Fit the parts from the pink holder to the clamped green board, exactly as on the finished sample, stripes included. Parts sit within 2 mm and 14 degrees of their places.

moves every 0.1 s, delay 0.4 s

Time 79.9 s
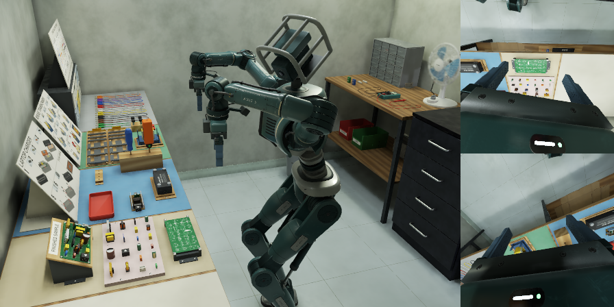C525 R465655708501600500508500400110e519611758 L492638539501600500509500400110e561595513

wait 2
B501503502
B502506504
B502510506
B503512507
B504515509
B505518511
B505521513
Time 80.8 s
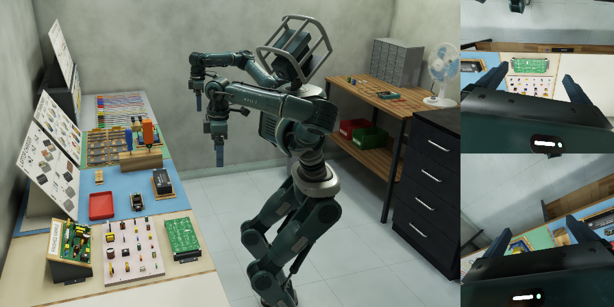C525 R464655705501600500509500400110e518611755 L492638536501600500510500400110e562595511

B505523515
B506526517
B507528518
B508531519
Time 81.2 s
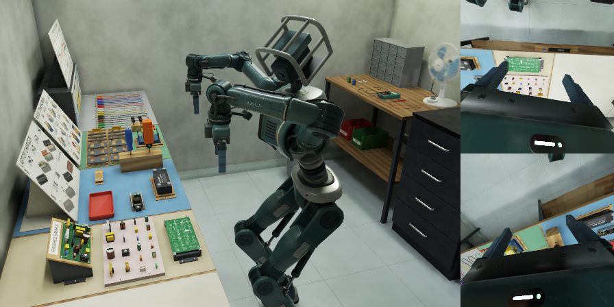C525 R460655694501600500512500401110e513611746 L494638526501600500513500401110e564595503

B508532520
B508534521
B508536522
B509538523
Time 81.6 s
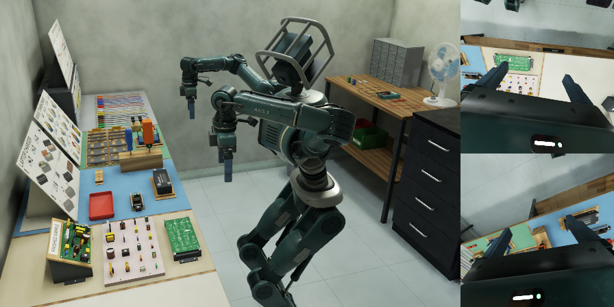C525 R456655677501600500517500402110e506611732 L498638511501600500518500402110e570595491

B509539525
B509540525
B509541525
B510541526
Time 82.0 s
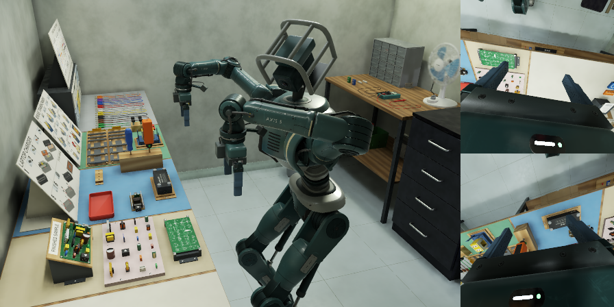C525 R451655651501600500524500403110e498611712 L505638489501600500525500403110e577595476

B510541526
B510542526
B510542526
B510542526
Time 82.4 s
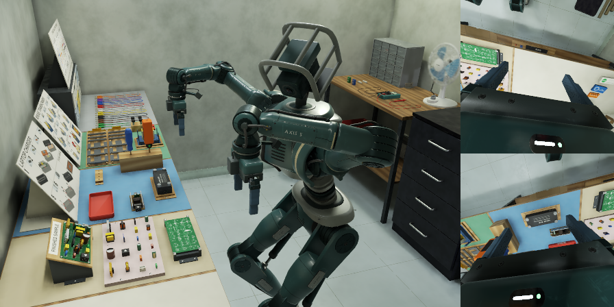C525 R448655628501600500531500405110e490611689 L513638470501600501531500405110e587595460

B509541526
B509540525
B509539525
B509538524
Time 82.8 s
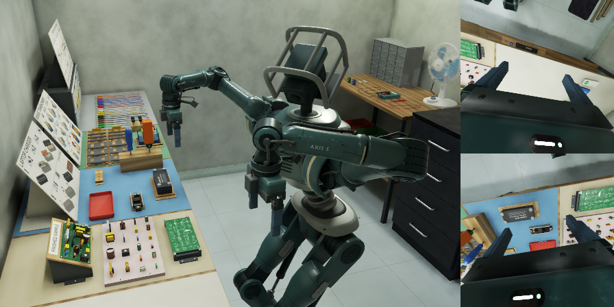C525 R447655601501600500538500407110e484611665 L524639448500600501538500408110e597595444

B509536523
B509535521
B508533520
B507531519
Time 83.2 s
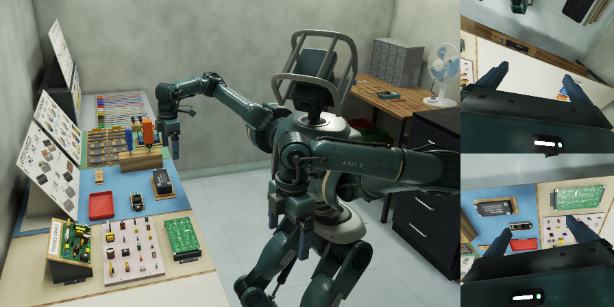C525 R448655575501600500544500410110e480611642 L535639428500600501545500411110e609595430

B507529518
B507527517
B506524516
B505521514
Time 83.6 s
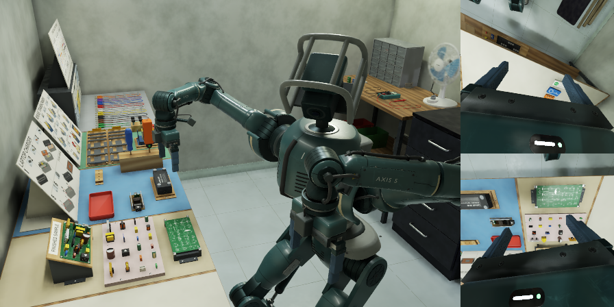C525 R450655552501600500550500414110e478611623 L547639411500600501551500414110e620595418

B504518512
B504516510
B503513508
B503510506
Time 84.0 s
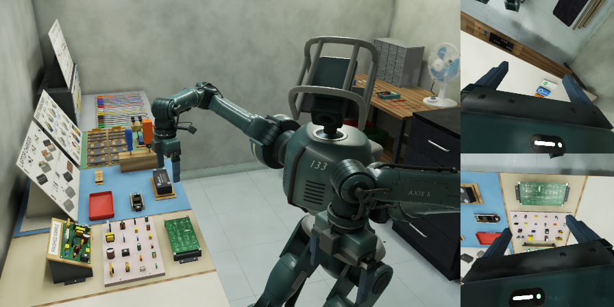C525 R452655538501600500554500416110e477611608 L554639401500600501554500416110e628595410

B502507504
B501504502
hold
hold
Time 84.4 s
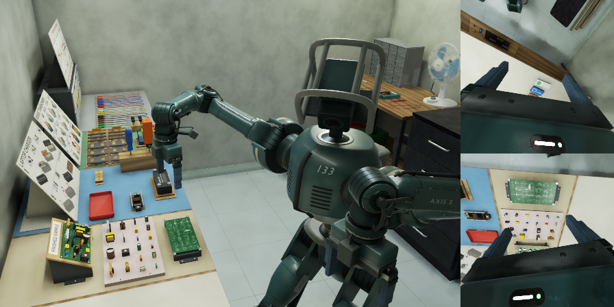C525 R454655529501600500556500417110e477611600 L559639395500600501556500417110e633595406

hold
hold
hold
R497504501500507500460
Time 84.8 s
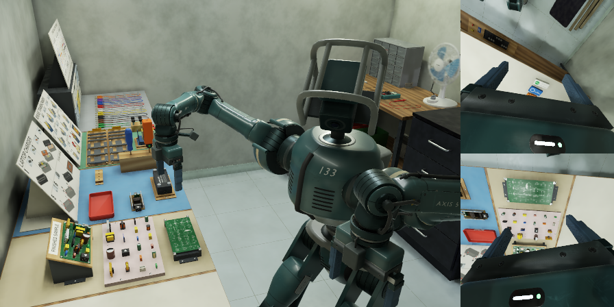C525 R454655528501600500556500417110e477611599 L560638394500600501556500417110e633595405

R494510502500515500460
R490516504500524500460
R488520505500531500460
R486523505500536500460
R485524506500538500460e500505503
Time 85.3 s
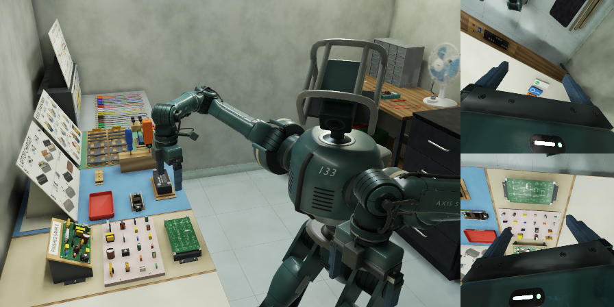C525 R453657528501600500547500412100e477612599 L560638394500600501556500417110e633595405

R485524506499538500460e500504502
R485523506499538501460
R485524506500538500464e497512501
R484524506500539500500
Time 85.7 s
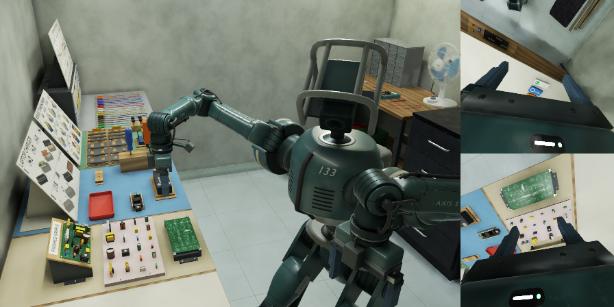C525 R448665530501600500507500400068e476615600 L560638394500600501556500417110e633595405

R485524505500539500500
R485524505500538500500
R486524505500537500500
R486522505500535501500
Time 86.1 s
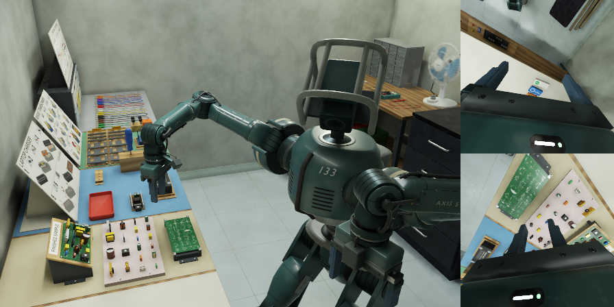C525 R442675533501600500454500411032e475618600 L560639394500600501556500417110e633595405

R489517505500528501500e498509500
R492513503500520500500
R496511502500511500500
R499511500
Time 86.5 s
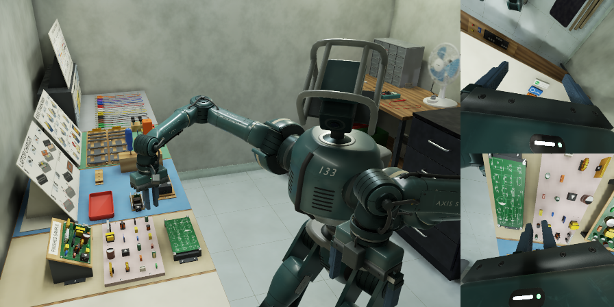C525 R436685535501600500415501448019e474621599 L560638394500600501556500417110e633595405

R500509500
R500506500
R500503500
hold
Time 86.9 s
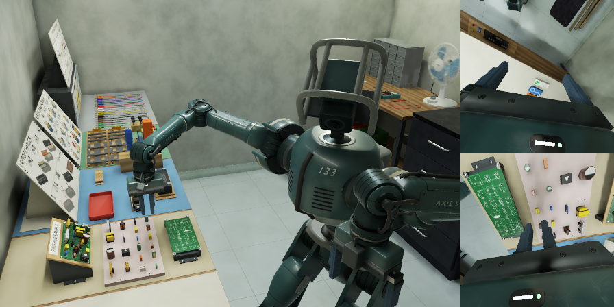C525 R433690536500600500404500471019e473624599 L560638394500600501556500417110e633595405

R500501500
hold
hold
hold
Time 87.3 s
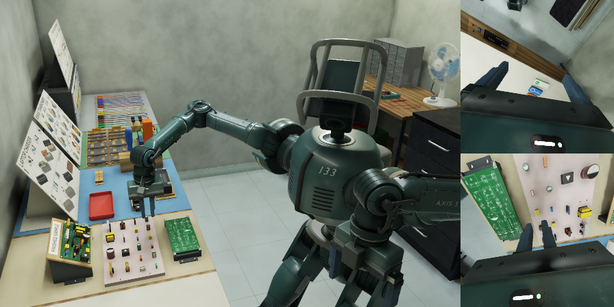C525 R433693536500600500404500471019e473624599 L560638394500600501556500417110e633595405

R500513500
R500526500
R500533501
R499531501
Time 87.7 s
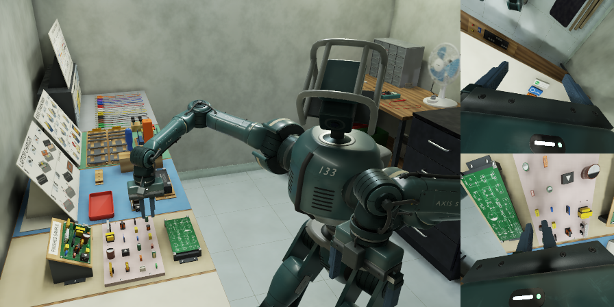C525 R433693536500600500404500471019e473624599 L560638394500600501556500417110e633595405

R499524500499500500500
R500516500
R500509500
R500506500e500506501
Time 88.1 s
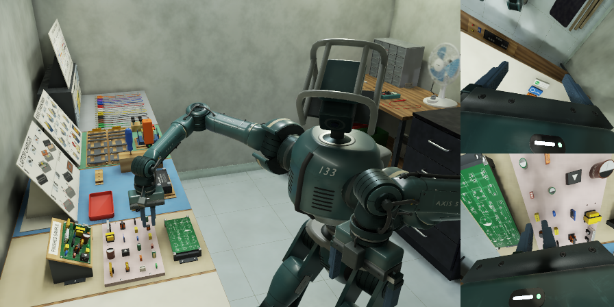C525 R433705537500600500404500471019e472627597 L560638394500600501556500417110e633595405

hold
R500501500
R500500500
hold
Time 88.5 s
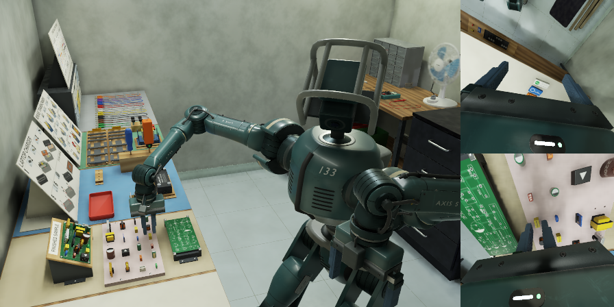C525 R433710537500600499404500471019e471629597 L560639394500600501556500417110e633595405

hold
R500506500
R501510500
R501510500
R500507500
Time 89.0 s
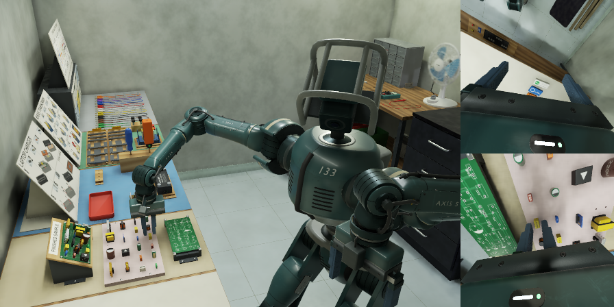C525 R433710537500600499404500471019e471630597 L560638394500600501556500417110e633595405

hold
R500501500
hold
R500500500500500500481
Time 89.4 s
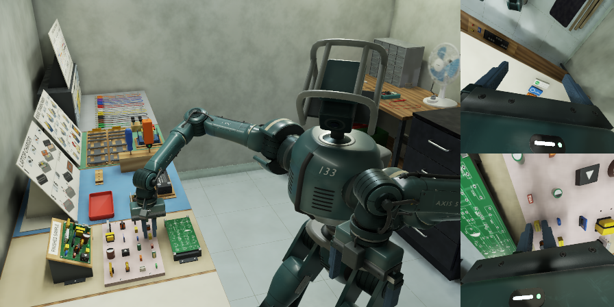C525 R433714537500600500404500471019e471631596 L560638394500600501556500417110e633595405

hold
hold
hold
hold
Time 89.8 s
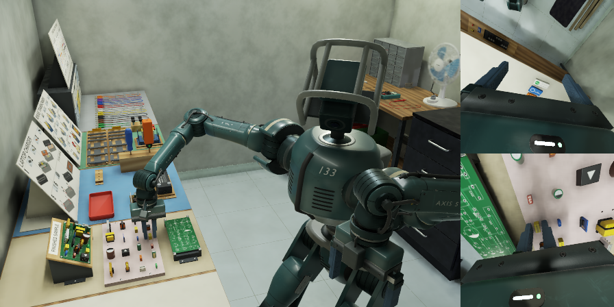C525 R433714537500600499404500471014e471631596 L560638394500600501556500417110e633595405

hold
R500494500
R501488500
R509481498
R519479496
R531481493
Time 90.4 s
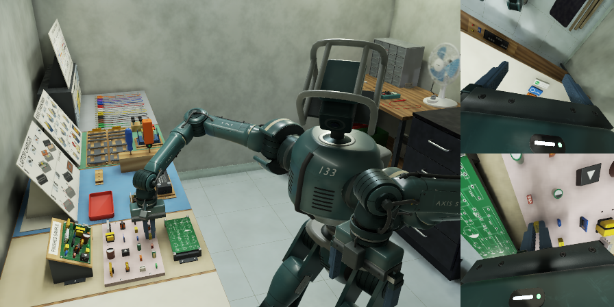C525 R433712537500600500404500471009e471631596 L560639394500600501556500417110e633595405

R540486491
R546490490
R548494490
R547497490e501497501
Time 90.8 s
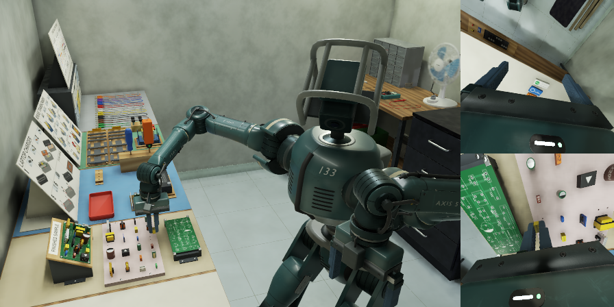C525 R442705534500600499404500471009e473629600 L560638394500600501556500417110e633595405

R544501490e499496498
R536506492
R526510494
R514510497
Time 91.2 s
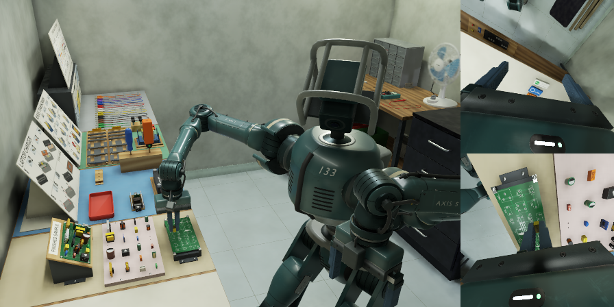C525 R462702530500600500404500471009e475629602 L560638394500600501556500417110e633595405

R505509499
hold
R499503500
hold
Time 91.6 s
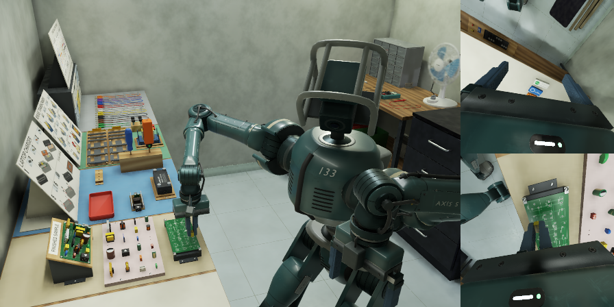C525 R471705528500600500404500471009e473629600 L560638394500600501556500417110e633595405

hold
hold
R501503500
R501507500
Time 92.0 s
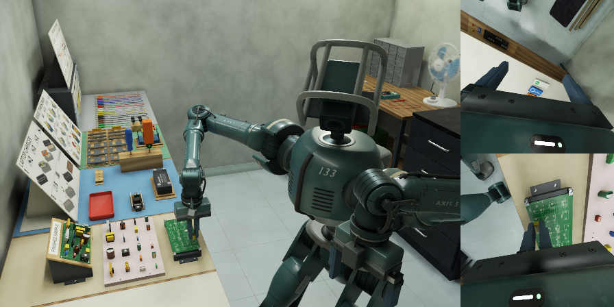C525 R471707528500600500404500471009e473629600 L560638394500600501556500417110e633595405

R500508500
R500507500
hold
R500501500
hold
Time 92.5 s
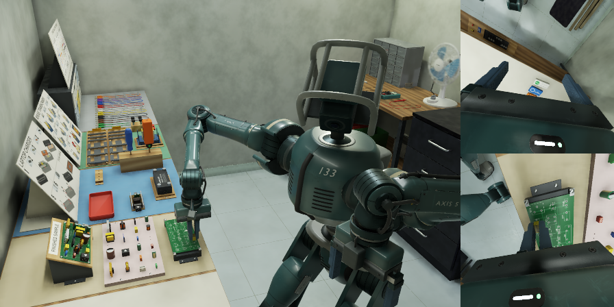C525 R471709528501600499404500471009e473630599 L560638394500600501556500417110e633595405

hold
R500501500
R500502500500500500510
R500502500500500500505
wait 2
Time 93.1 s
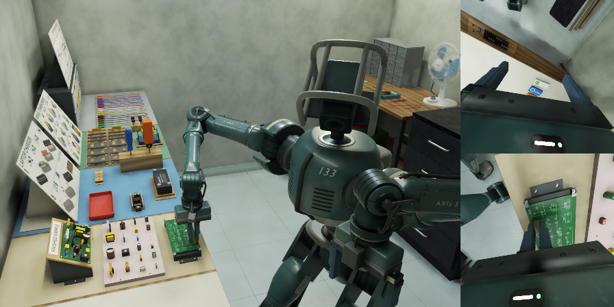C525 R471710528500600500404500471009e473630599 L560638394500600501556500417110e633595405

R500499500
R500492500
R498485500
R490483499
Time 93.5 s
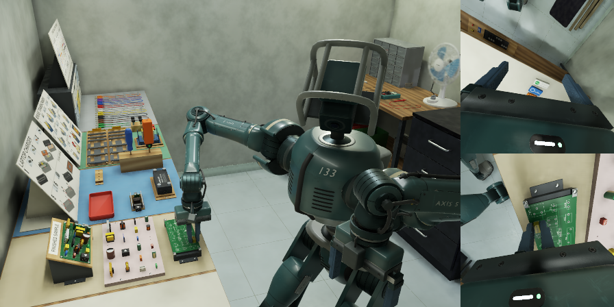C525 R471710528500600499404500471014e473630599 L560638394500600501556500417110e633595405

R479487498
R462492496
R450498494500500500503e492495485
R444503493e489496479
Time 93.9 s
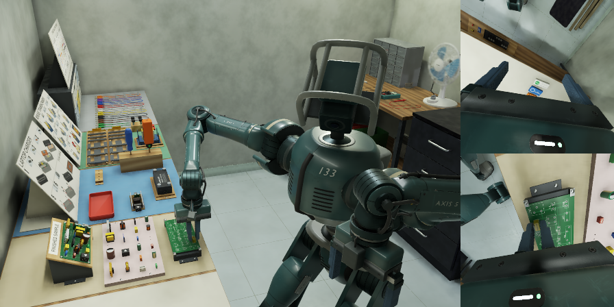C525 R470706528500600499404500471014e473629600 L560638394500600501556500417110e633595405

R445506493e489497478
R456511495
R469515496
R484514498
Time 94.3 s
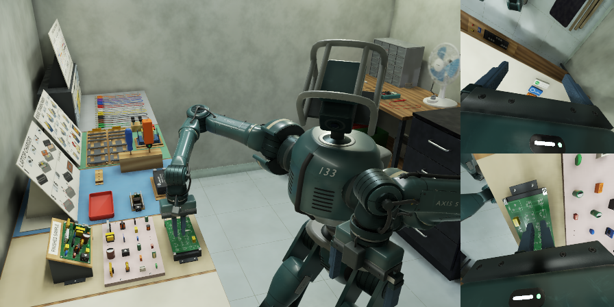C525 R451704526501600500404501471017e471628595 L560638394500600501556500417110e633595405

R494509499
R499505501
hold
R500501500
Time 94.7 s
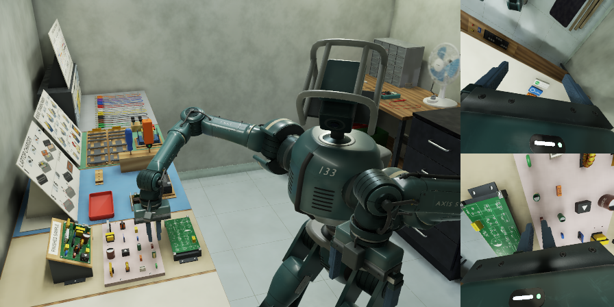C525 R437709524501600500404501471017e467629588 L560639394500600501556500417110e633595405

hold
hold
R501505500
R501509500
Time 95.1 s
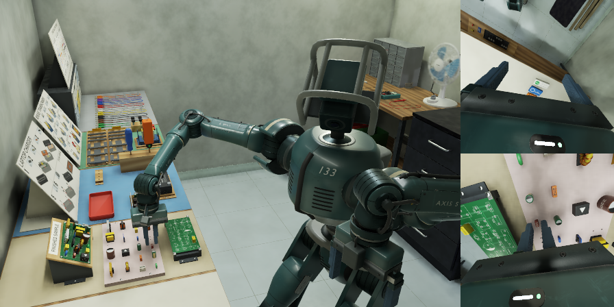C525 R437711524500600499404500471017e467629588 L560638394500600501556500417110e633595405

R501509500
R500506500
hold
hold
R500500500500500500483
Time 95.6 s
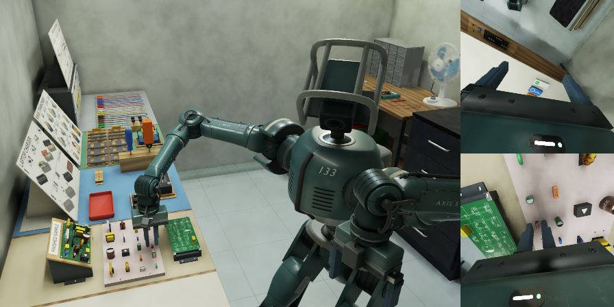C525 R437713524500600499404500471017e467630588 L560638394500600501556500417110e633595405

hold
hold
hold
hold
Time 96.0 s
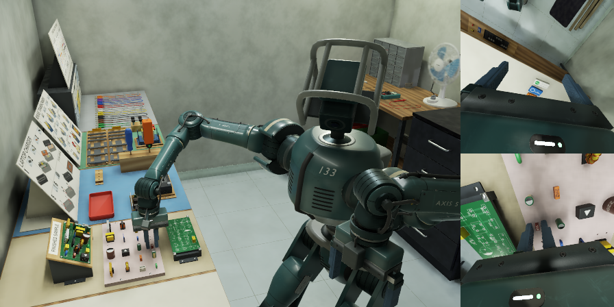C525 R437714524500600499404500471017e467631588 L560638394500600501556500417110e633595405

hold
R500494500
R502487500
R508479498
R518476497
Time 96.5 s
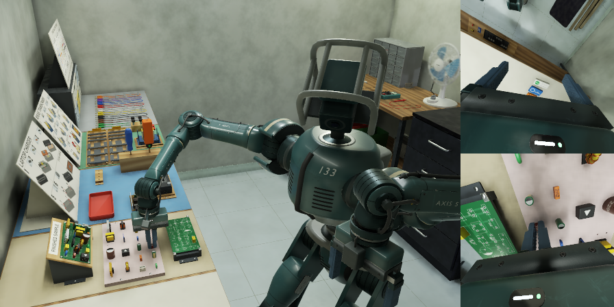C525 R437714524500600500404500471006e467631588 L560638394500600501556500417110e633595405

R530479494
R540486492
R545493491
R544497492e500496498
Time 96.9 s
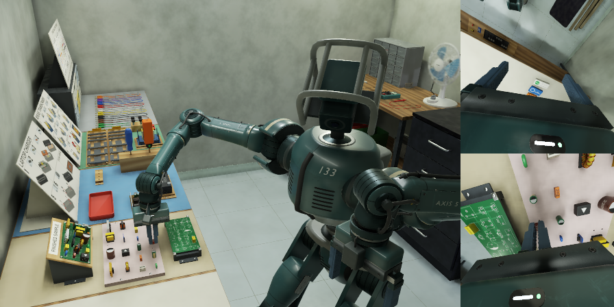C525 R442705523500600499404500471006e468628590 L560639394500600501556500417110e633595405

R535504493500500499500e499496497
R525510495
R513512498
R504509499
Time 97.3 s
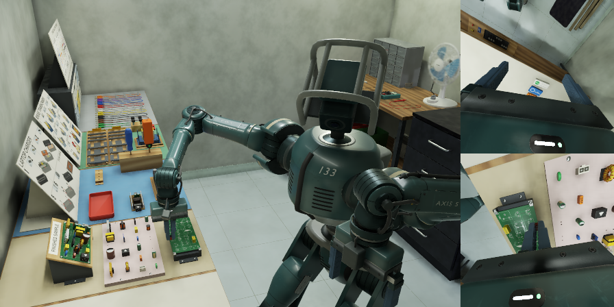C525 R458703520500600500404500471006e469627592 L560638394500600501556500417110e633595405

R500505500
R500503500
hold
hold
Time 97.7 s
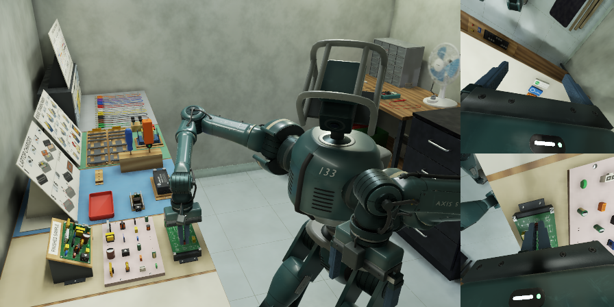C525 R464706519501600499404500471006e468627590 L560638394500600501556500417110e633595405

hold
R500504500
R500507500
R500508500
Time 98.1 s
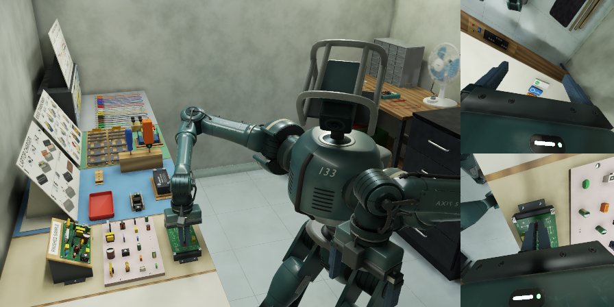C525 R464707519501600499404500471006e468627590 L560638394500600501556500417110e633595405

R500506500
R500504500
hold
hold
hold
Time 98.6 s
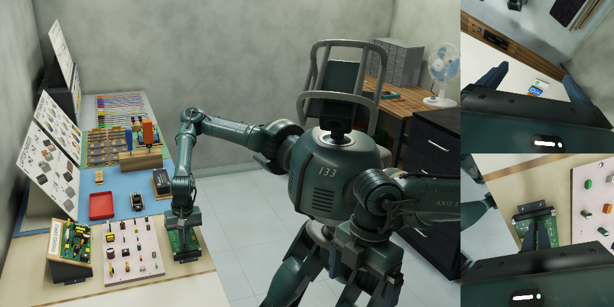C525 R464710519501600499404501471006e468628589 L560638394500600501556500417110e633595405

R500501500
R500502500500500500510
R500502500500500500505
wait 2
R500498500
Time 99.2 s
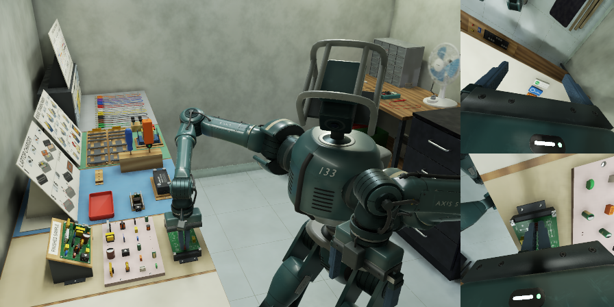C525 R464711519501600499404500471008e468629589 L560638394500600501556500417110e633595405

R500492500
R498485500
R490484497
R479488494
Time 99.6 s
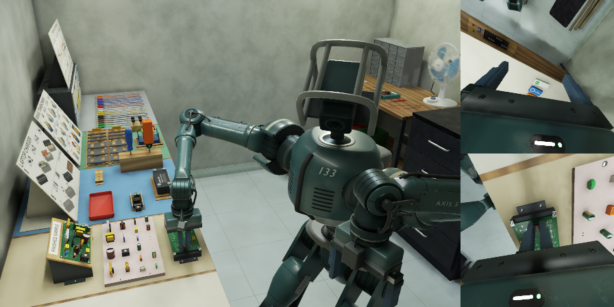C525 R464711519501600499404500471011e468629589 L560638394500600501556500417110e633595405

R463493488
R451497485500500500505e492496477
R445501483
R446504484
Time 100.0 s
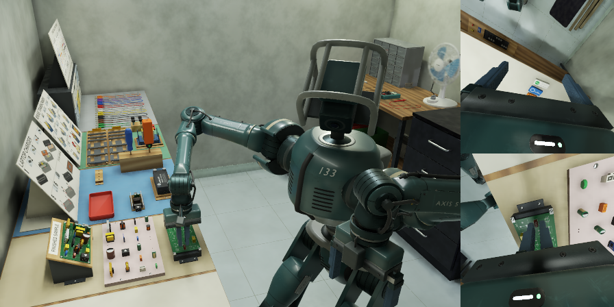C525 R462706518501600499404500471011e468627589 L560638394500600501556500417110e633595405

R457509487
R469512491
R484512495
R495509498
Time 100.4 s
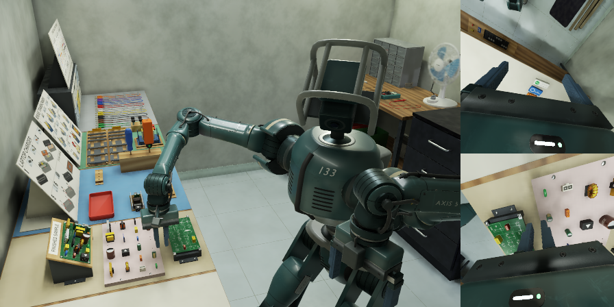C525 R439705511501600499404501471016e464627578 L560638394500600501556500417110e633595405

R500505500
hold
R500501500
R500501500501500500500
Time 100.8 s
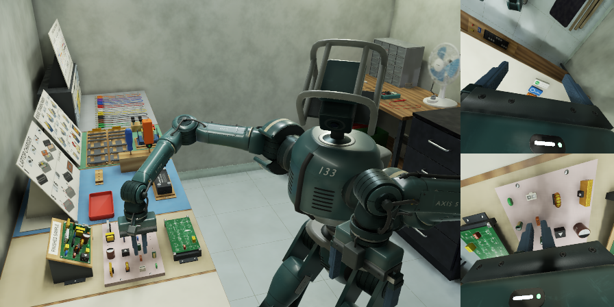C525 R430709509501600499404501470016e462630572 L560639394500600501556500417110e633595405

hold
hold
R500505500
R500509500
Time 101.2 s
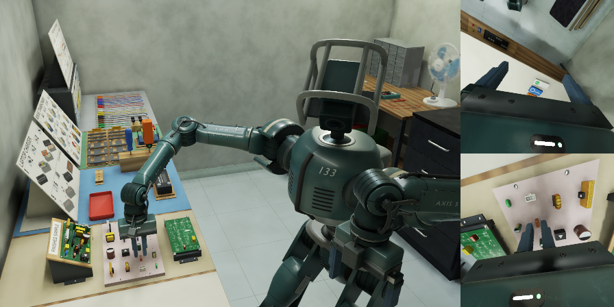C525 R430710509500600499404500471016e462630572 L560638394500600501556500417110e633595405

R500510500
R500507500
hold
R499501500
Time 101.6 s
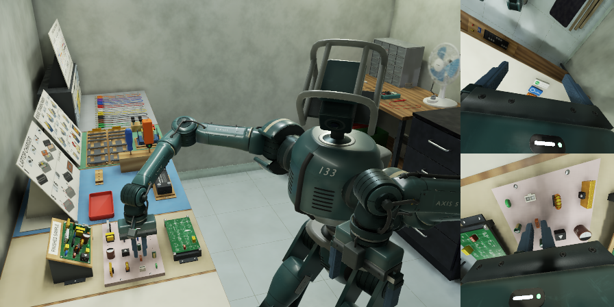C525 R431712509501600500404501471016e462631572 L560638394500600501556500417110e633595405

R499500500500500500484
hold
hold
hold
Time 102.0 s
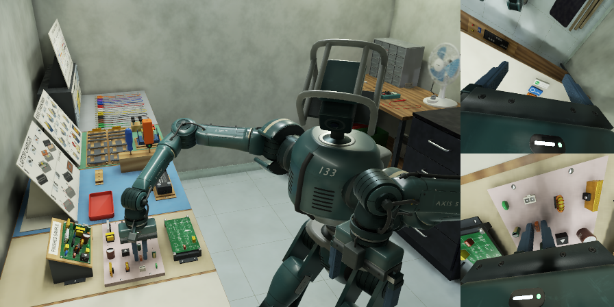C525 R431714509501600500404501470016e462632571 L560638394500600501556500417110e633595405

hold
hold
R500494500
R501488501
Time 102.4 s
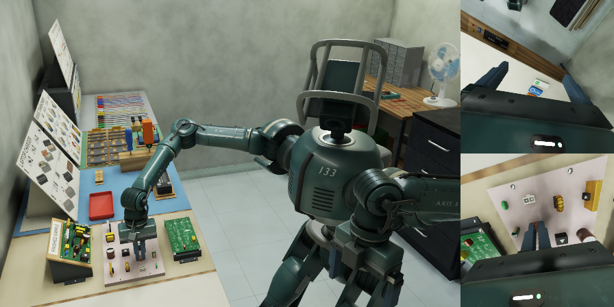C525 R430714509501600500404501470006e462632571 L560638394500600501556500417110e633595405

R507482508
R514481517
R521483527
R528487534e514492543
R532491539e518495547
